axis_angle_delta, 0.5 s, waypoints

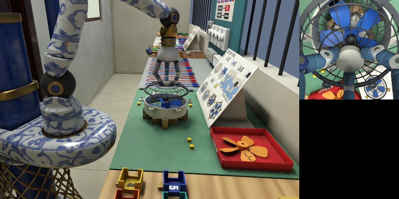R 358 287 975, 0 -1 -100, 67 74 -1, 34, tips 0 -24 146, 23 13 146, -22 12 146. Base. Camera 613 -569 1256, -33 87 -38, 93 36 1

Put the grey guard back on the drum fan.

position: 0.0 0.6 -1.9; rotation: 0.95 -0.32 0.03 0.5; gripper: 1.9; thumb: 0.0 1.5 -0.6; index: -2.0 -1.1 -1.0; middle: 2.0 -1.1 -1.0
base: 0.0 0.0 0.0
